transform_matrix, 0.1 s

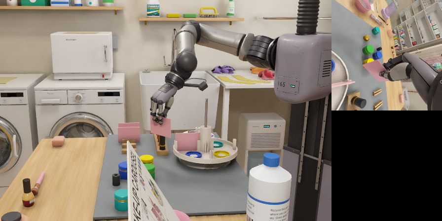R 506 -179 157, 7 -16 -98, 97 23 3, 0, tips 13 33 105, 20 44 106, 5 46 105, -8 35 49. Base. Camera 1142 750 486, -56 -79 -26, -82 58 1
matrix: -0.224 0.972 0.070 0.506 0.959 0.233 -0.163 -0.179 -0.175 0.031 -0.984 0.157; gripper: 0.000; thumb: 0.013 0.033 0.105; index: 0.020 0.044 0.106; middle: 0.005 0.046 0.105; ring: -0.008 0.035 0.049
base: 0.000 0.000 0.000

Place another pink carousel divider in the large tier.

matrix: 0.000 0.999 0.050 0.487 0.984 0.008 -0.176 -0.138 -0.177 0.050 -0.983 0.163; thumb: 0.014 0.042 0.102; index: 0.019 0.040 0.104; middle: 0.005 0.042 0.103
